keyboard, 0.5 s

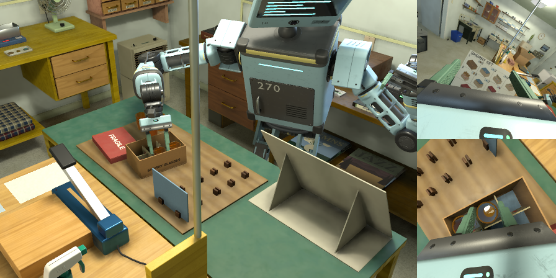R -180 878 1328, 15 87 -48, -96 0 -29, 50. L 581 581 1178, -58 11 -81, -80 -24 55, 110. Base. Camera 966, 0 53 85, 100 0 0

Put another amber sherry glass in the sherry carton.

R> r39 s1
